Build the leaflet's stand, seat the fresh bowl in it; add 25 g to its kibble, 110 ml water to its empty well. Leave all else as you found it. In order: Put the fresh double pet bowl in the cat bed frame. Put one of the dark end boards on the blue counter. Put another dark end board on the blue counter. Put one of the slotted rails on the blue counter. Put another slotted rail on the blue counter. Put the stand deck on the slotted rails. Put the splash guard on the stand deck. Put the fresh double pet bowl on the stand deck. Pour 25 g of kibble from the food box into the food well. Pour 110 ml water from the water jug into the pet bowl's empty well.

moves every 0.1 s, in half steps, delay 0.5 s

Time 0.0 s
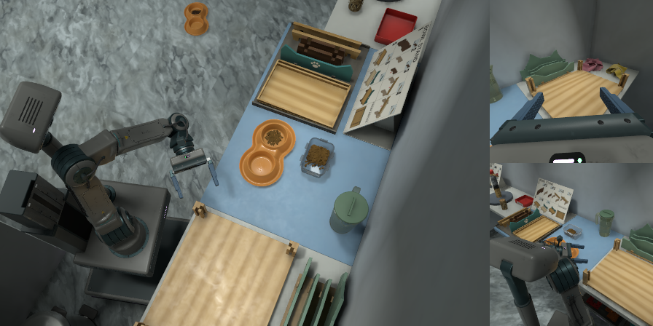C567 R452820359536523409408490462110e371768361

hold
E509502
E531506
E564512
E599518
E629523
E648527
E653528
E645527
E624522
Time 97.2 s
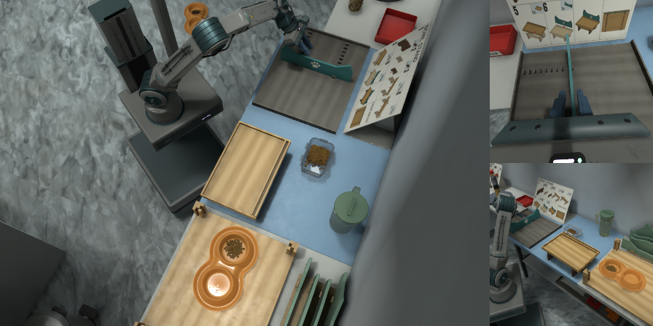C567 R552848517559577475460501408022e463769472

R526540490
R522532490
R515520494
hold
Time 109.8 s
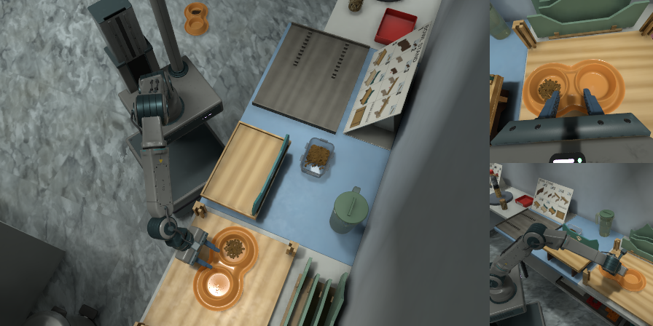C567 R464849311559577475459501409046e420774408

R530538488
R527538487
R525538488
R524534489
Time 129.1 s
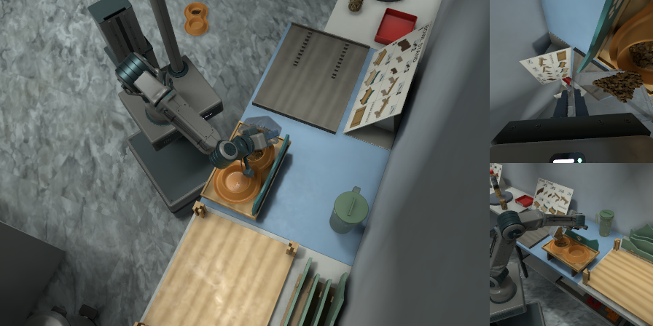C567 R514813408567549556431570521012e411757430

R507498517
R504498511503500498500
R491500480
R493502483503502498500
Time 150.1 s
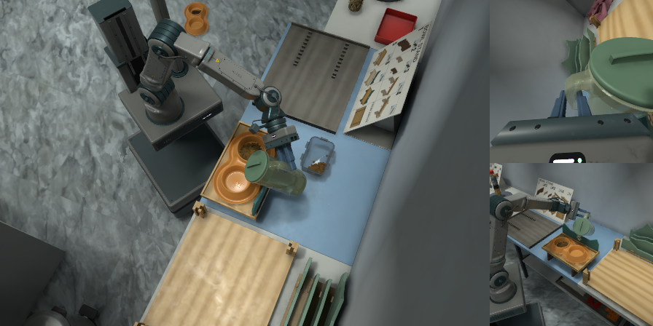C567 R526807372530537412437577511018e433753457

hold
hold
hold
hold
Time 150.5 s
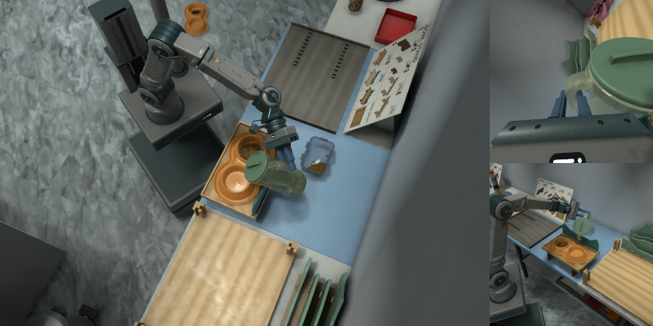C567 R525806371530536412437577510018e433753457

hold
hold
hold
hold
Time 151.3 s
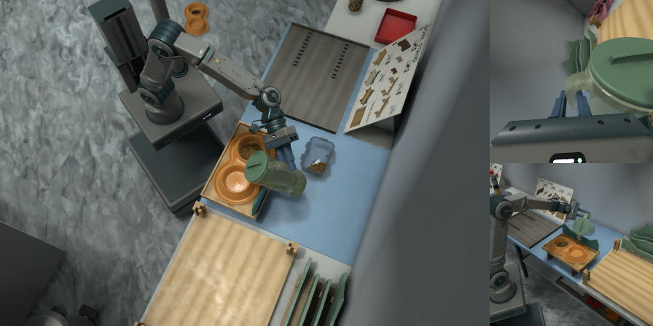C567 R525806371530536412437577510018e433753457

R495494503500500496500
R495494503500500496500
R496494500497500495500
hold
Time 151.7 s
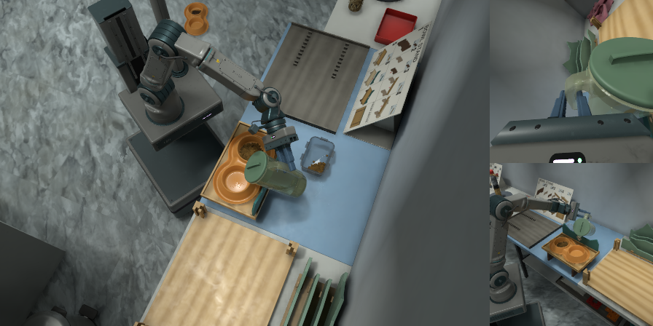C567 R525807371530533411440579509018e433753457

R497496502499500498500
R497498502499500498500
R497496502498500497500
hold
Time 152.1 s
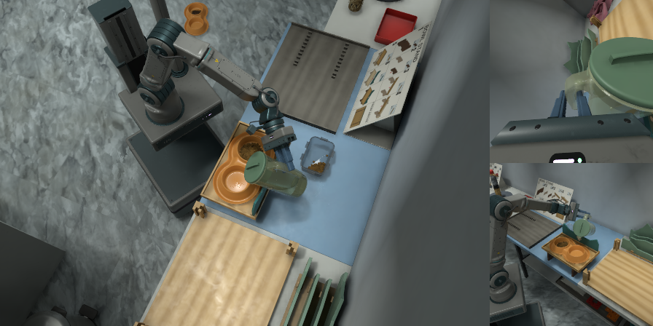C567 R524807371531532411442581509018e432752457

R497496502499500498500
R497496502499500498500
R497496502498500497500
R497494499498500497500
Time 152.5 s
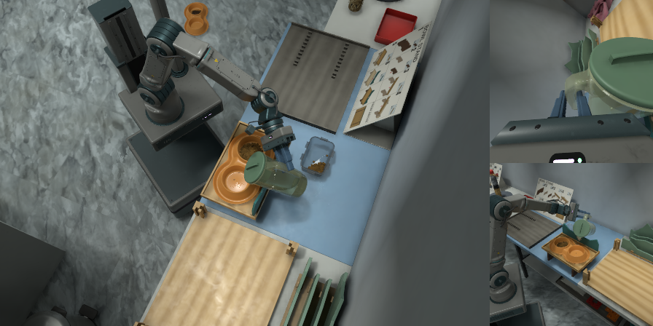C567 R524807371531531410443582509018e432752457

R496494500
R497494502499500498500
R497496502498500497500
hold
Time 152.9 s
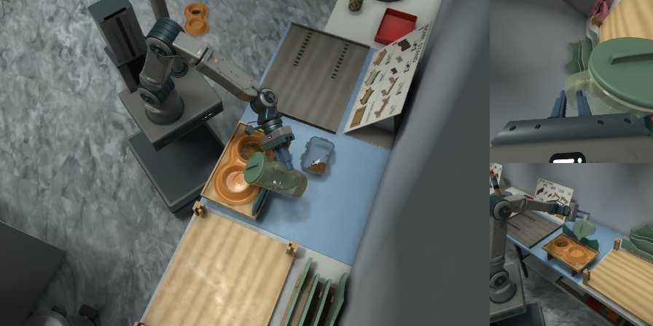C567 R524807371532530410445583508018e432752457

R496496500499500498500
R497496502499500498500
R497496502
hold
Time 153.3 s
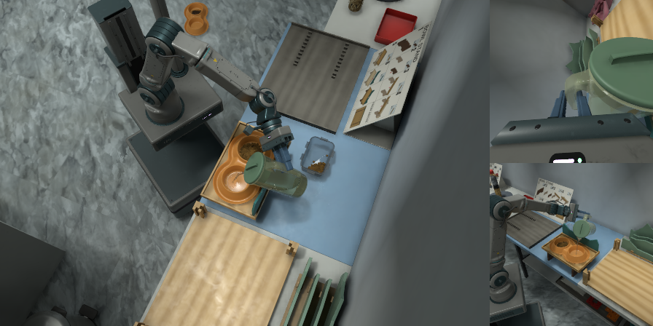C567 R523806371533529410447584508018e431752458

hold
hold
hold
hold
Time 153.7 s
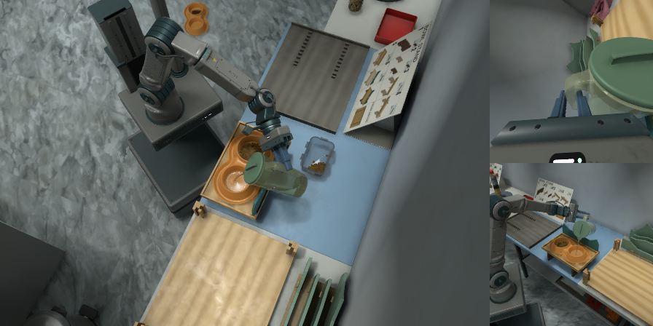C567 R523806371533529410448585508018e431752458

hold
hold
hold
hold
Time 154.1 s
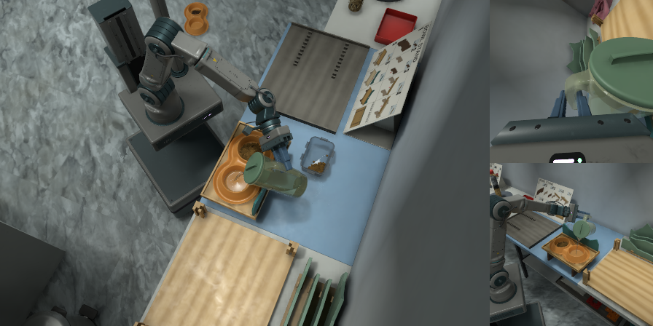C567 R523806371533529410448585508018e431752458

hold
hold
hold
hold
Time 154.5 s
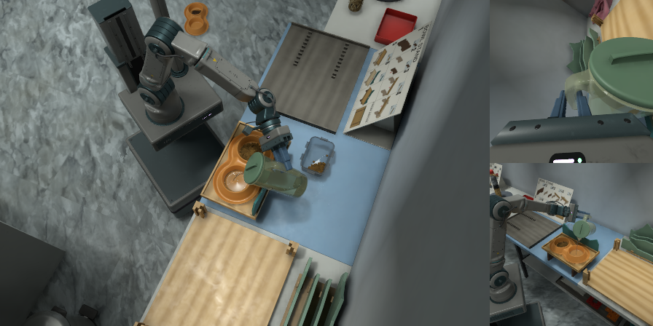C567 R523806371533529410448585508018e431752458

hold
R498496501499500498500
hold
hold
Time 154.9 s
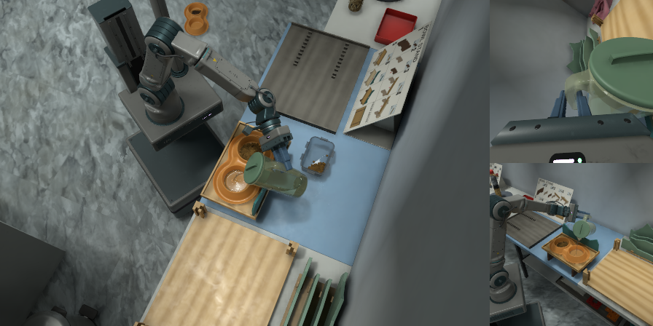C567 R523806371533529410448585508018e431752458

hold
hold
hold
hold
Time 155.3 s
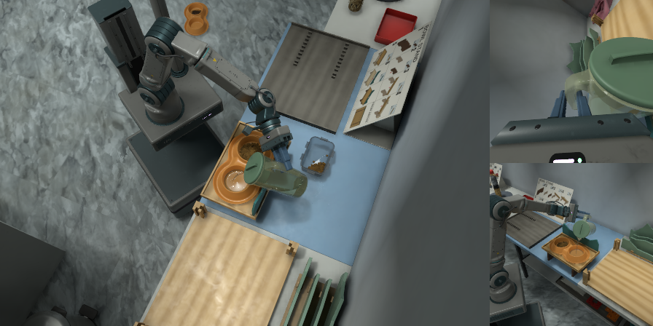C567 R523806371533529410448585508018e431752458

hold
hold
hold
hold
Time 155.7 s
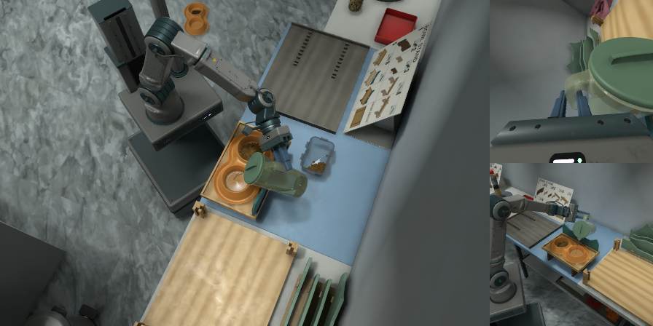C567 R523806371533529410448585508018e431752458

hold
hold
hold
hold
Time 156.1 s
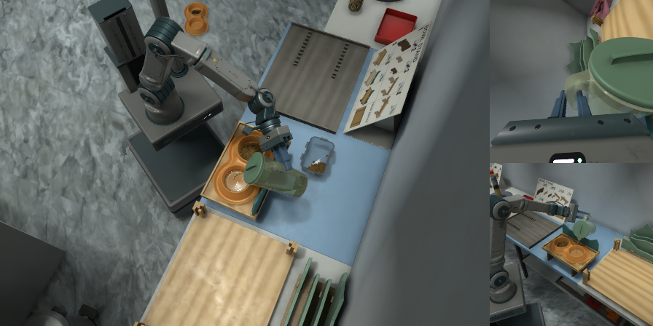C567 R523806371533529410448585508018e431752458

hold
hold
hold
hold
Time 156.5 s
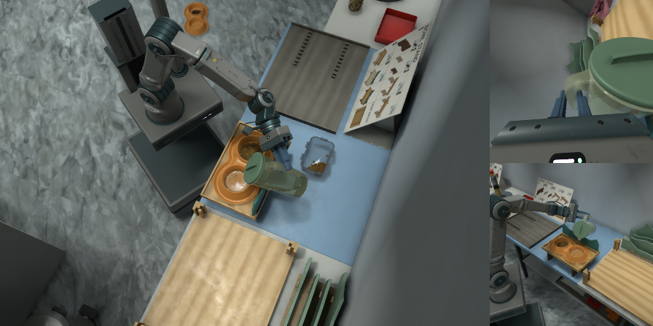C567 R523806371533529410448585508018e431752458

hold
hold
hold
hold
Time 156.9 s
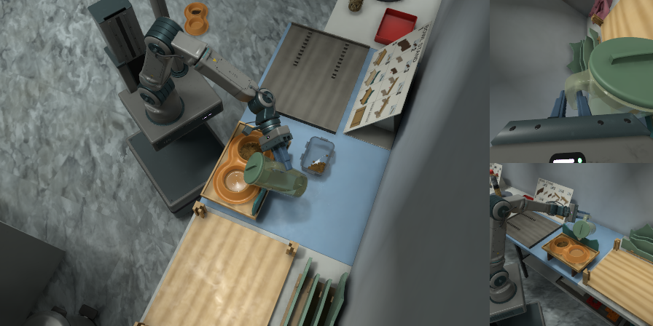C567 R523806371533529410448585508018e431752458

hold
hold
hold
hold
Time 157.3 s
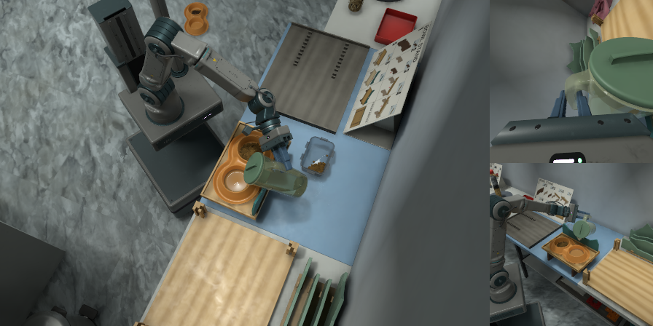C567 R523806371533529410448585508018e431752458

R498496501
R498496501499500498500
hold
R498496501499500498500
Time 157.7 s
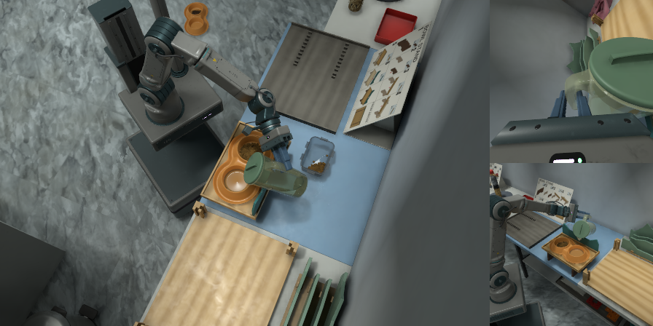C567 R523806371533529410448585508018e431752458

hold
hold
hold
hold
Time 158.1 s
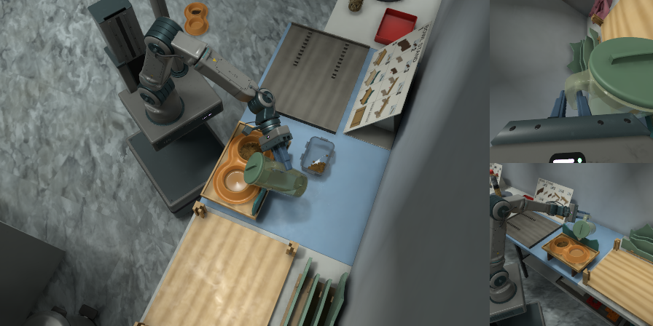C567 R523806371534528410449585508018e431752458

hold
hold
hold
hold
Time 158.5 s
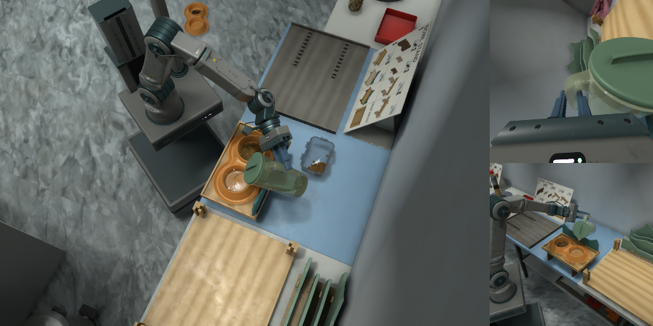C567 R523806371534528410449586508018e431752458

hold
hold
hold
hold
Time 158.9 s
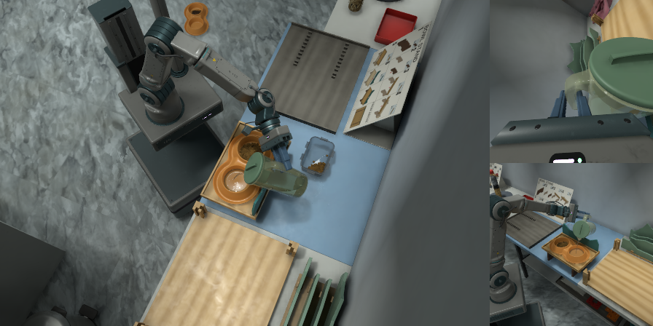C567 R523806371534528410449586508018e431752458

hold
hold
hold
hold
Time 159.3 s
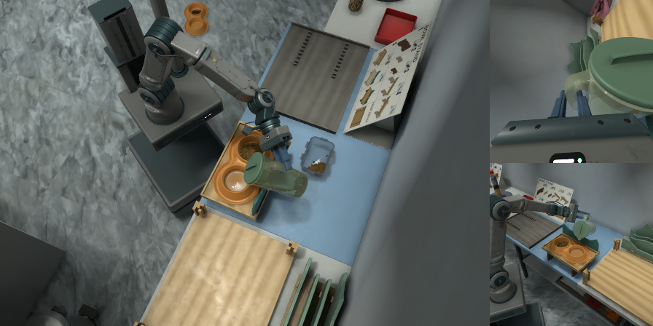C567 R523806371534528410449586508018e431752458

hold
hold
hold
hold
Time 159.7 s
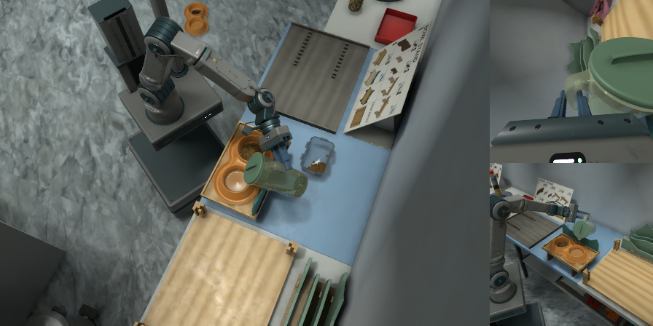C567 R523806371534528410449586508018e431752458

hold
hold
hold
hold
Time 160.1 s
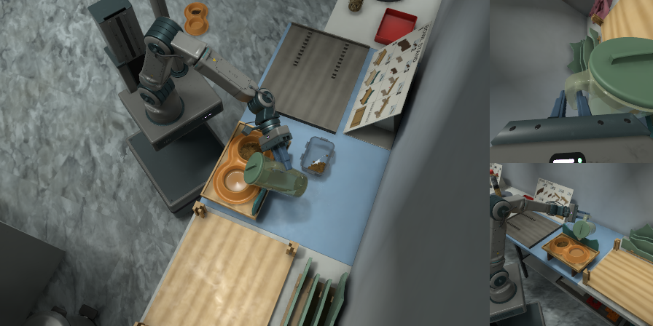C567 R523806371534528410449586508018e431752458

R498496501499500498500
hold
hold
hold
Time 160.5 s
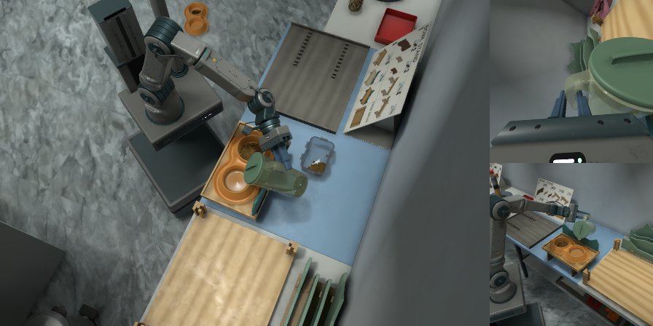C567 R523806371534528410449586508018e431752458

hold
hold
hold
hold
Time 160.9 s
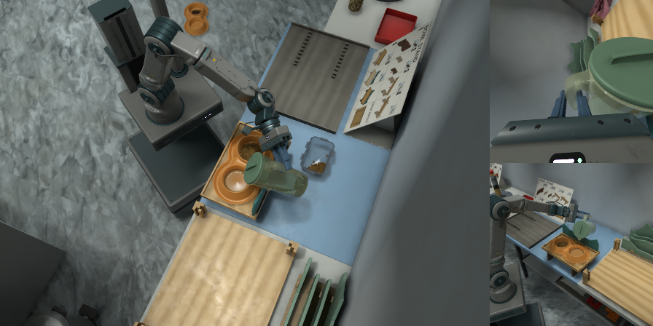C567 R523806371534528410449586508018e430752458

hold
hold
hold
hold
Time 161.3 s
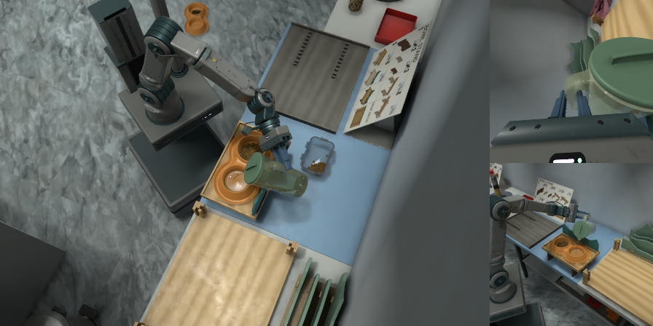C567 R523806371534528410449586508018e430752458

hold
hold
hold
hold
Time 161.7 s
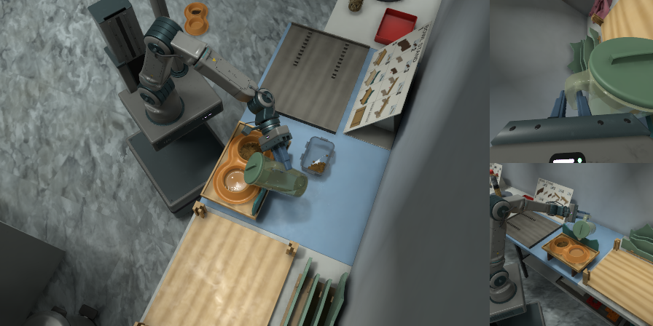C567 R523806371534528410449586508018e430752458

hold
R504498500499500507500
R509500500502500515500
R515502498504500523500
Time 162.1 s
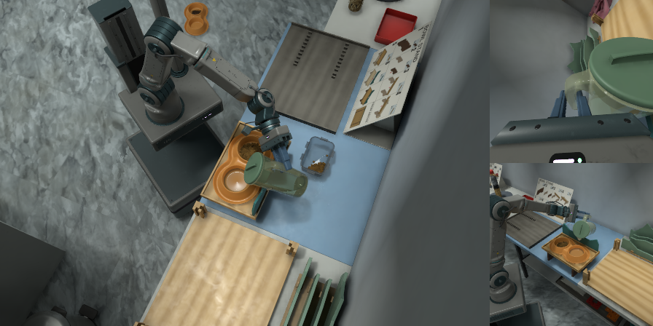C567 R523806371534528410449586508018e430752458

R517500497503500526500
R517498497503500526500
R515494498503500526500
R511492499504500528500
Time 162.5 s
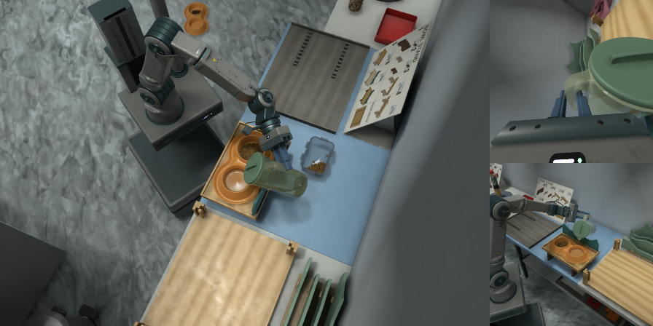C567 R523806371532530410445583508018e431752457

R511490499503498526500
R521482497500492521500
R533476497499484514500
R542480497499474514500
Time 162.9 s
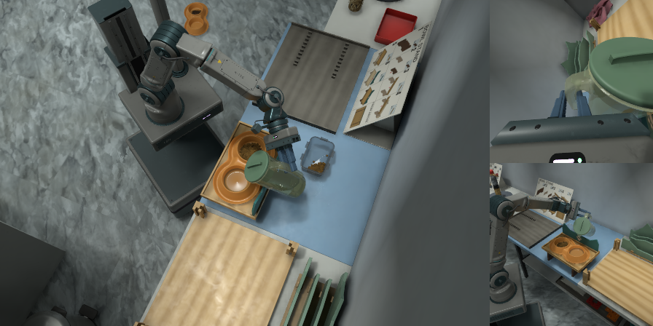C567 R527807371524540412429569512018e435754456

R546492497500468516500
R549502497499466519500
R552506498498464517500
R549506497497464518500
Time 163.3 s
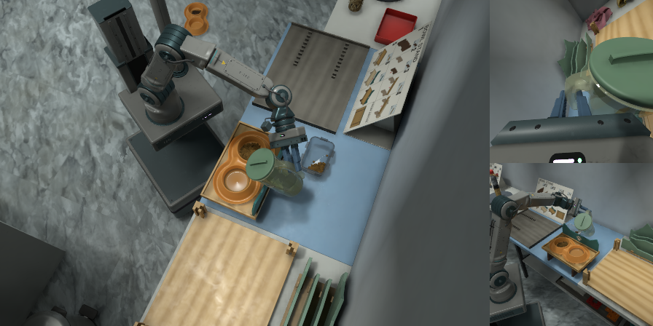C567 R532804370525544414419559507018e438755454

R549506497497464518500
R549508497495464519500
R550510499494464517500
R547510498491464517500
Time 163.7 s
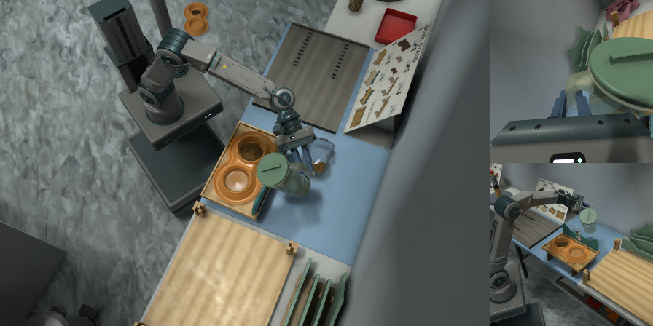C567 R541804370537547420414550490018e440757450

R547512498491464517500
R549512497491464517500
R550512499491466517500
R548516500488464516500
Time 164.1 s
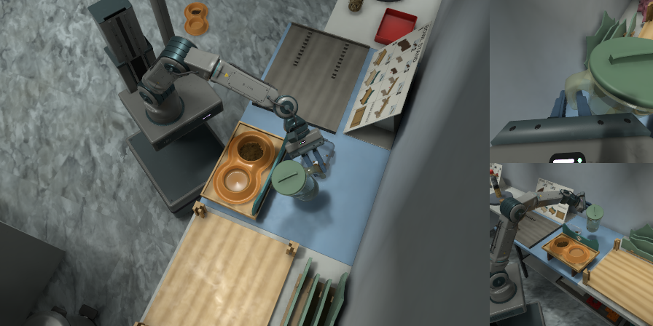C567 R551807369551550430414540467018e442760444

R548518500486464515500
R545520498485464513500
R547524498486464512500
R547530498486464512500
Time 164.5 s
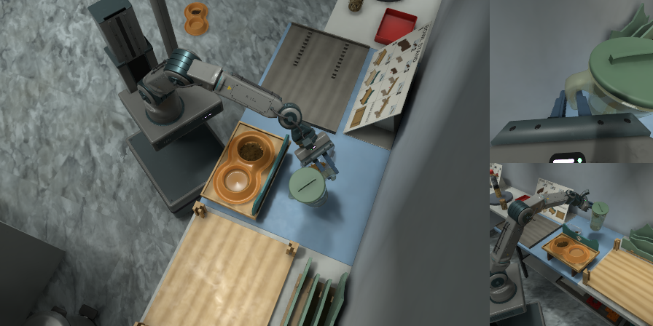C567 R563810368562553442423528443018e445765436

R547536498484466512500
R546550499483466510500
R541562500483468510500
R534576499488476507500
